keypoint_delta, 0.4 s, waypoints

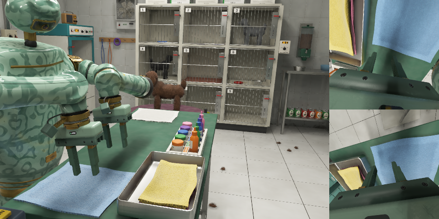R -191 332 679, 15 99 -3, -96 15 24, 43. L -143 331 873, 14 99 -4, -96 15 23, 42. Base. Camera 430, 1 24 97, 100 -3 0

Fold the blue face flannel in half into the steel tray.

R448513486471512506461493512 L453512486457493511473511505 B500500500
